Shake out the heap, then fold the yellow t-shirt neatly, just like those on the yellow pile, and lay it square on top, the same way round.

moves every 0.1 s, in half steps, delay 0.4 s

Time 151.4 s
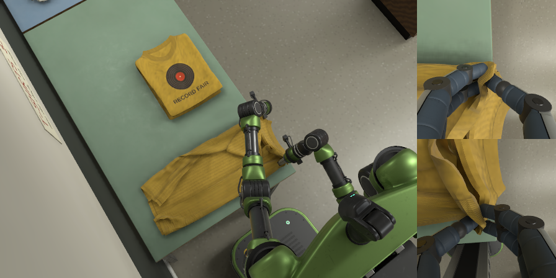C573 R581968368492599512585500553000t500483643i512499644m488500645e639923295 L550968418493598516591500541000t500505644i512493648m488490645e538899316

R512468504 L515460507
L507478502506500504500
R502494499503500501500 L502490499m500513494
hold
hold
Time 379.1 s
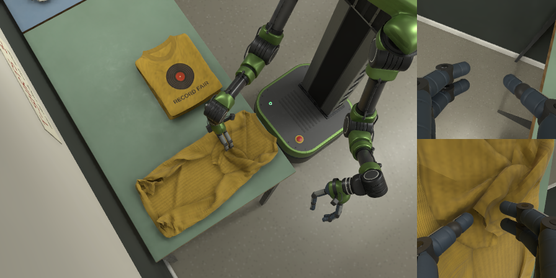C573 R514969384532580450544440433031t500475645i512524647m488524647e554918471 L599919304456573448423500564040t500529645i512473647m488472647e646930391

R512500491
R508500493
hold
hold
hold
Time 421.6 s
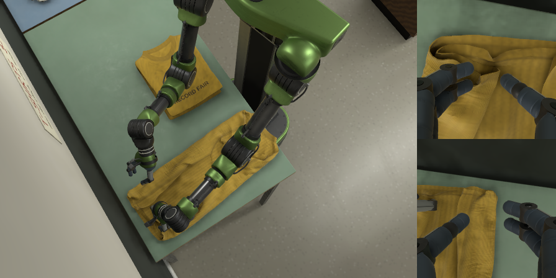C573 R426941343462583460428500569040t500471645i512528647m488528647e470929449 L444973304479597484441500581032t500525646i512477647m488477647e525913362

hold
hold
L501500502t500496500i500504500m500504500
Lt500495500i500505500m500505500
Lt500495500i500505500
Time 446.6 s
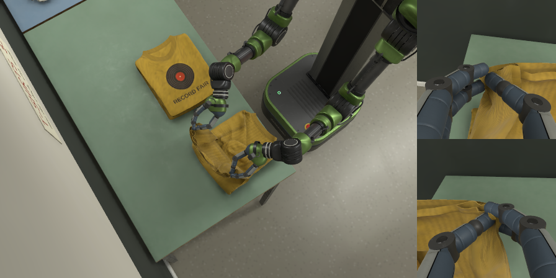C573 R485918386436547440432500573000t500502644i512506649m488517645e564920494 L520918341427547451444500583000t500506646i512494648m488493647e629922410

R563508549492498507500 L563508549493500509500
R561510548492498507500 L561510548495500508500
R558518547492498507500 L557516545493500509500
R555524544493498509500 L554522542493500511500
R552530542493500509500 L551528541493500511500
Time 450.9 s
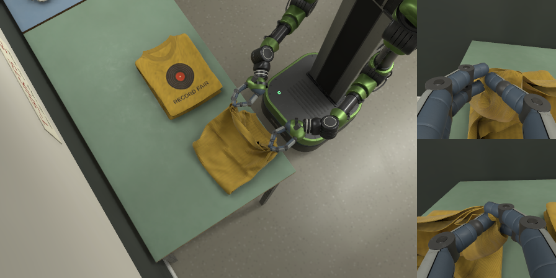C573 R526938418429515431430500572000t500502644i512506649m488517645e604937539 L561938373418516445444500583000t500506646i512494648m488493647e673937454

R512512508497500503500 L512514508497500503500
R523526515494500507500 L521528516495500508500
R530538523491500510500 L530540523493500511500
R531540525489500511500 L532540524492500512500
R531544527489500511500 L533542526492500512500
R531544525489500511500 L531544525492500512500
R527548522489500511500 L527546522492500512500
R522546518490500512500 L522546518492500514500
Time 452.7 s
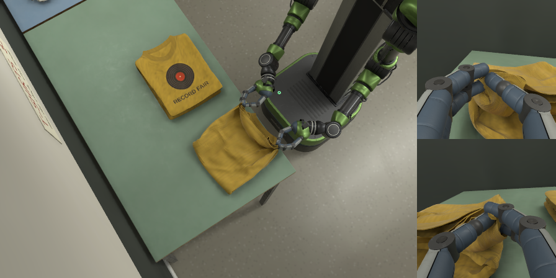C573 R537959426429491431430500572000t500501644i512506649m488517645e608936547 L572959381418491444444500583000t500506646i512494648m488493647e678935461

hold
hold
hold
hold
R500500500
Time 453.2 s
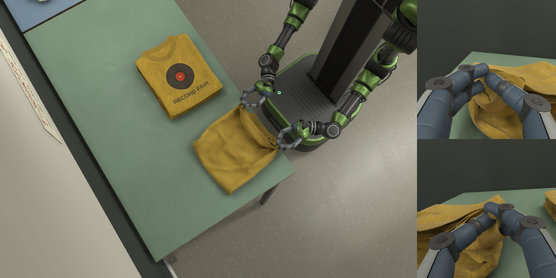C573 R537960426429490431430500572000t500501644i512506649m488517645e608936546 L572960381418490444444500583000t500506646i512494648m488493647e678935461

hold
hold
hold
hold
R501498502
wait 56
R505510502497500503500 L504510505497502503500
R508520505494500507500 L509520507496504506500
R512528508492500507500 L512528508495506508500
R512530510492500507500 L512528508493506509500
R508522510494500507500 L509520507495504508500
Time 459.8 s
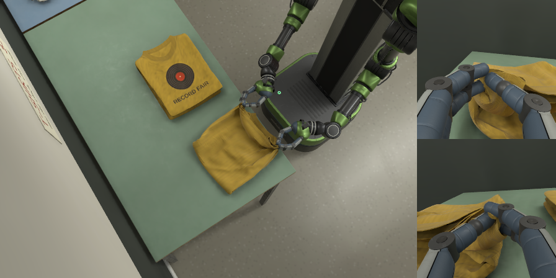C573 R537960426429490431430500572000t500501644i512506649m488517645e608936546 L572960381418490444444500583000t500506646i512494648m488493647e678935461

L506512504
hold
hold
hold
hold
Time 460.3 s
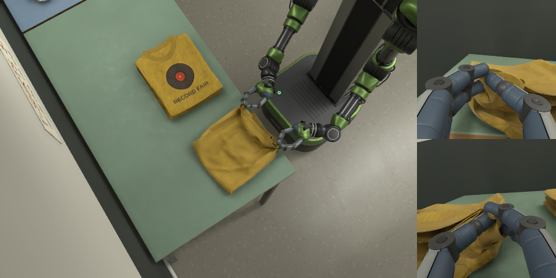C573 R539965427429483431430500572000t500501644i512506649m488517645e607936545 L574964383417484447446500584000t500506646i512494648m488493647e676936459

hold
Rt500504498i500490495m500500499 Lt500491495i500507496m500507496
Rt500490501i500503498m500504501 Lt500504498i500495498m500496498
Rt500480502i500519500m500508502 Lt500517500i500483499m500485499
Rt500476502i500517499m500508502 Lt500520501i500482500m500482500
Rt500478501i500518499m500506501 Lt500518501i500483501m500484501
Rt500487500i500509499 Lt500508500i500491500m500492500
Rt500494500 Lm500497500
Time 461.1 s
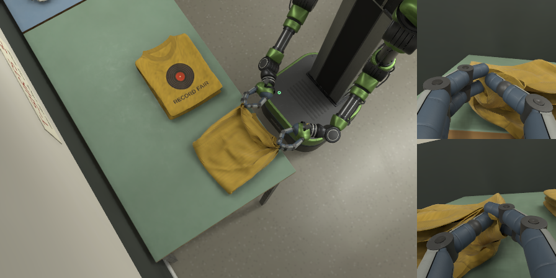C573 R539965428429482431430500572000t500498644i512506647m488519645e607936544 L574965383417482447447500585000t500508644i512493646m488491646e676936459

hold
hold
hold
hold
hold
hold
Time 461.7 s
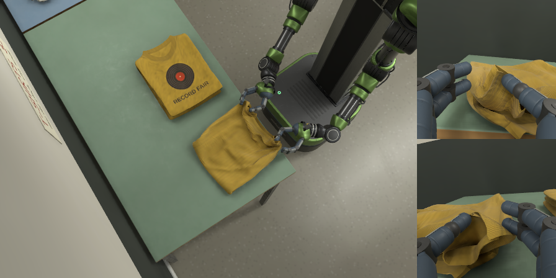C573 R539965428429482431430500572036t500473646i512526647m488526647e607936544 L574965383417482447447500585036t500527645i512474647m488474646e676936459

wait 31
R515498511502500499500 L515496511501506497500
R529496521503500497500 L529496521503512497500
R542494531505500496500 L541496530502516495500
R544492533504500494500 L544494533502518495500
R538486528507500491500 L538486528505520490500
R530480523512500487500 L531476520507522485500
R526474518516500486500 L525470516508524480500
R519470516516500486500 L522470513509524478500
R513476512511500489500
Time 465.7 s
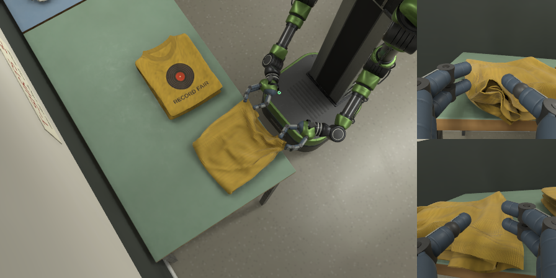C573 R544965432429485431430500572036t500473646i512526647m488526647e610935551 L579965387413485454453500588036t500527645i512474647m488474646e677935463

R507484508 L508488505503510490500
hold
hold
hold
R501500502
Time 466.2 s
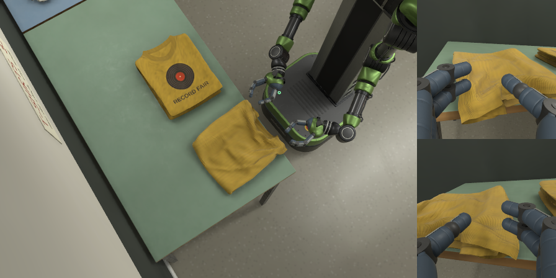C573 R549960435428498430430500572036t500473646i512526647m488526647e613933560 L584960390406498467467500594036t500527645i512474647m488474646e675934467

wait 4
R500498500 L500498500
R500490500e500492500 L500490500e500492500
R500480500e500480500 L501480502e500480500
R501466502e500466500 L503466501e500466500
R501454502e500454500 L503456501e500454500
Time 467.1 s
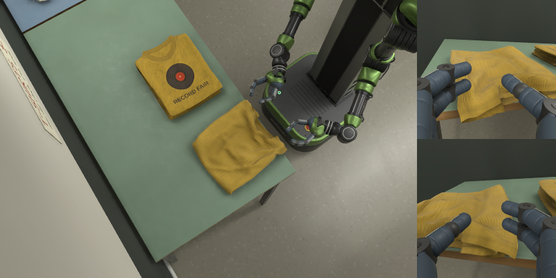C573 R549960436428500430430500572036t500473646i512526647m488526647e614933561 L584960391405500469469500595036t500527645i512474647m488474646e675934467

R501442502e501446502 L503444501e501448502
R501432502e501444504 L501432502e501444504
R501434502e501444502 L500434500e501444502
R500438500e501444502 L500438500e500444500
R500442500e498444501 L500442500e500444500
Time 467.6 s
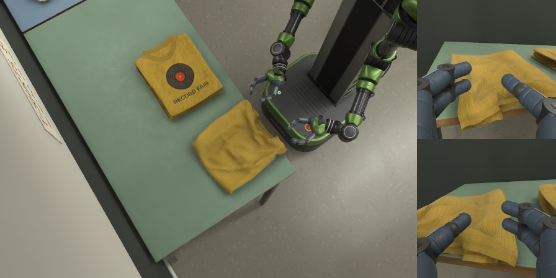C573 R549954436428500430430500572036t500473646i512526647m488526647e614928561 L584954391405500469469500595036t500527645i512474647m488474646e675930467

R502444499e498444501 L500442500e500444500
R502442499e498444501 L501442502e500444500
R503444501e500444500 L501444502e500444500
R501442502e500444500 L503444501e500444500
R501442502e500444500 L503442501e500444500
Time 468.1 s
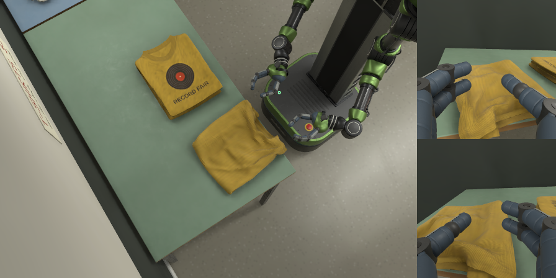C573 R549941436428500430430500572036t500473646i512526647m488526647e614917561 L584941391405500469469500595036t500527645i512474647m488474646e675919467

R500444500e500444500 L502444499e500444500
R500444500e500444500 L500444500e500444500
R500444500e500444500 L500444500e500444500
R501442502e500444500 L501442502e500444500
R501444502e500444500 L501444502e500444500
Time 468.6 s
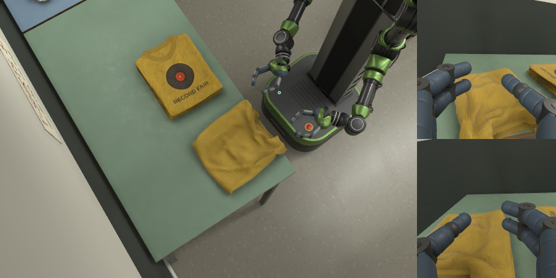C573 R549930436428500430430500572036t500473646i512526647m488526647e614906561 L584930391405500469469500595036t500527645i512474647m488474646e675907468

R501442502e500444500 L501444502e500444500
R503444501e500444500 L501444502e500444500
R503446501e498444501 L501446502e500444500
R503446501e498444501 L502444499e500444500
R500446500e499444498 L502446499e500444500
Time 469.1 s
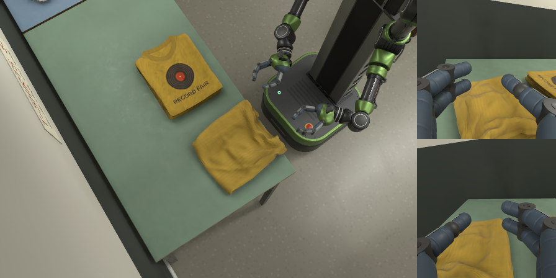C573 R549919436428500430430500572036t500473646i512526647m488526647e614894561 L584919391405500469469500595036t500527645i512474647m488474646e675896467

R500450500e499444498 L502450499e499444498
R500460500e499450496 L501460502e499450496
R501474502e499466498 L501474502e499464498
R501486502
hold
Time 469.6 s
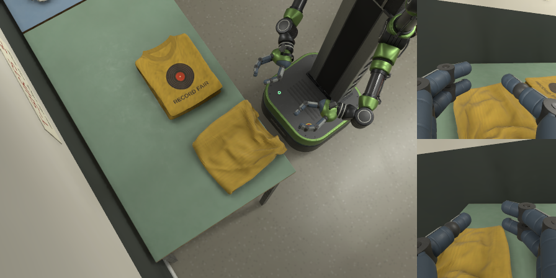C573 R549908436428500430430500572036t500473646i512526647m488526647e614883561 L584908391405500469469500595036t500527645i512474647m488474646e675885467

hold
hold
hold
R495504493509500490500t500494500i500506500m500506500 L492504496506496487500t500507500i500493500m500493500
R489510487520500480500t500487500i500513500m500513500 L484508491512492476500t500513500i500487500m500487500
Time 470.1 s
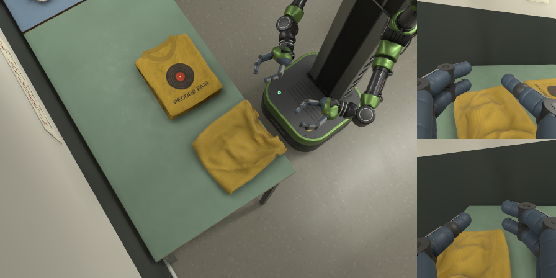C573 R549904436428500430430500572036t500473646i512526647m488526647e614876561 L584904391405500469469500595036t500527645i512474647m488474646e675878467

R480512482526500471500 L476512488517490466500
R476514481529500470500 L474514486520488461500m500492500
R474516482530502467500 L474516486520488461500
R474518482532502467500 L473516484520488461500
R474518482532502467500 L473516484520488461500
R472520483532502467500 L473514484519488459500
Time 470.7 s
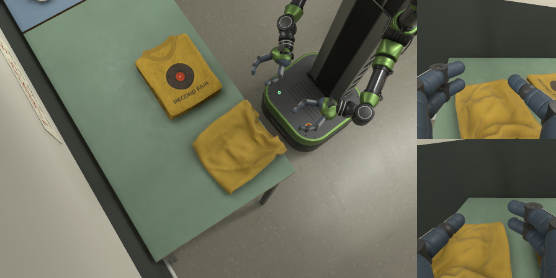C573 R548905434429511430430500571056t500463646i512535647m488535647e613877559 L582905390406512466466499594056t500537646i512464647m488465647e676878467

R472520483533502468500 L473514484519488459500
R474518482533502468500 L473514484520488461500
R474518482532502467500 L473516484520488461500
R474516482532502467500 L473516484520488461500
R474518482532500467500 L471516485519488459500
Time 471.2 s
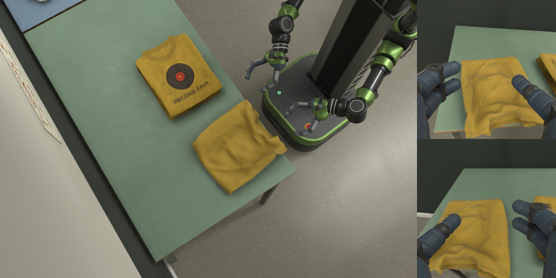C573 R543909430435540436430501571061t500460646i512539647m488538647e611879552 L576910386417542463458497591061t500540645i512461646m488462647e677879463

R477516483531500469500 L474516486518488461500
R482510487521500477500 L482510492513492472500
R492504495
L498500501
R503498503502500499500
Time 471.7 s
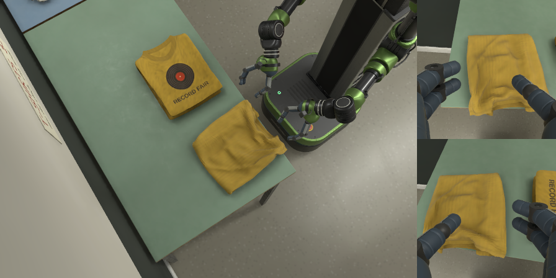C573 R538914426447567448430500572062t500460646i512539647m488538647e603881539 L571914383435567464450498587061t500540645i512461646m488462647e672881453

hold
R503498501
hold
R500504500 L500504500
R501516502e500518500 L501516502e500518500
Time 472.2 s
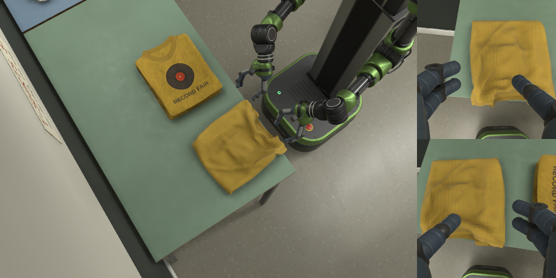C573 R536916424454577455430501572062t500460646i512539647m488538647e599881532 L569916382446577466447500585061t500540645i512461646m488462647e668881448

R501534502e500536500 L503534503e500536500
R501552504e500550500 L503552503e500550500
R501560502e500554500 L501560502e500554500
R501562502e500554500 L501562502e500554500
R503554501e500554500 L501554502e500554500
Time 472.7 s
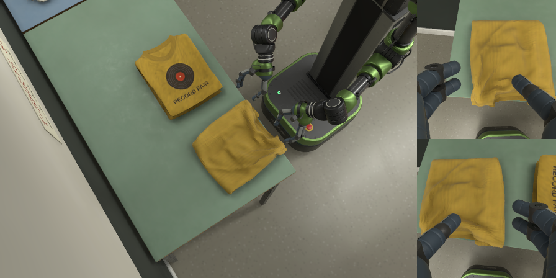C573 R536916424454577455430500572062t500460646i512539647m488538647e599881532 L568916381445577466447500585061t500540645i512461646m488462647e668881448

R503538501e499550498 L501538502e499550498
hold
hold
R501500502
hold
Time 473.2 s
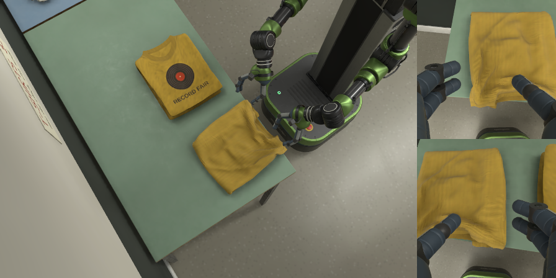C573 R536928424454577455430500572062t500460646i512539647m488538647e599892532 L569928382446577466447500585061t500540645i512461646m488462647e668892448

hold
R485532499500502500500t500508500i500492500m500492500 L493530488500498500500t500492500i500508500m500508500
R467564497502504499500t500503500i500498500m500498500 L486560473499496498500t500497500i500502500m500502500
R454590496501506497500t500511498i500492499m500492499 L482586462501496497500t500489498i500508499m500508499
R447598496501506497500t500505500i500495500m500495500 L478594457501496497500t500495500i500505500m500505500
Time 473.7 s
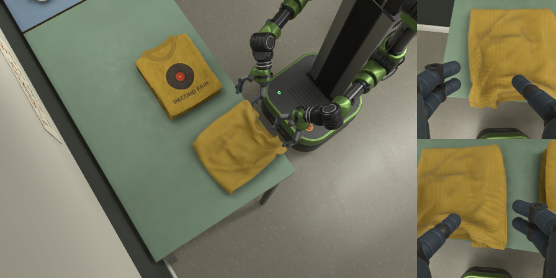C573 R536931424454577455430500572062t500460646i512539647m488538647e599896532 L569930382445577466447500585061t500540645i512461646m488462647e668896448

R447600496501506497500t500505500i500495500m500495500 L478598457501494497500t500495500
R447600496502506499500i500498500m500498500 L478598457t500501501i500501501m500500501
R448598498502508499500t500511497i500492498m500492498 L478598459501494497500t500491498i500507499m500507499
R450594497502506499500t500501500i500498500m500498500 L481590460t500499500i500502500m500502500
R466568500t500505499i500495500m500495500 L486564473t500493499i500506499m500506499
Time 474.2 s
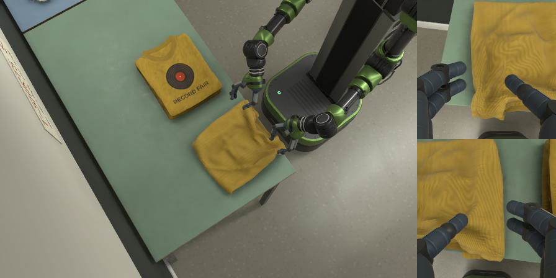C573 R528945423454578457432500574045t500469645i512531646m488531646e596896529 L565944375447578466445500584045t500530645i512469646m488469646e664896444

R481536501t500496501i500502501m500502501 L493536486499498498500t500503501i500499500m500499500
R494512502500502500500t500497501
hold
hold
hold
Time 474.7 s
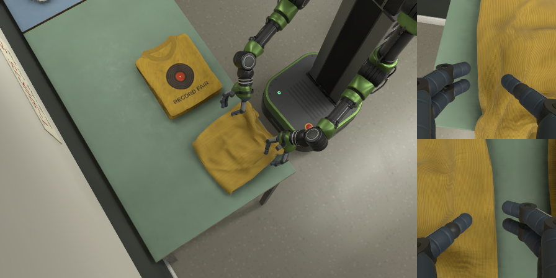C573 R519963422453579460435500576034t500475645i512526646m488526646e589894521 L561962368449579465443500582035t500525645i512474646m488474646e656895435

R500512500 L501510502
R500524500 L501522502
R500534500 L501532502
R502536499 L501534502
R503536501 L501536502
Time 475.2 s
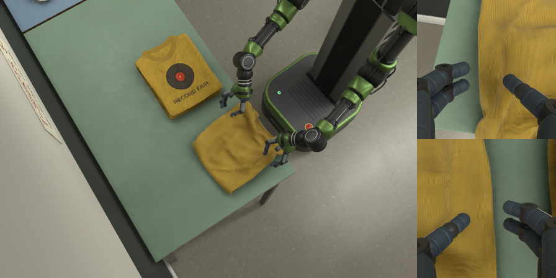C573 R518964423453579460436500577039t500471646i512528647m488528646e588894520 L561963367450579464442501582040t500529645i512472646m488472646e655895434

R503534501 L501534502
R503524501 L501524502
hold
R501504502
hold
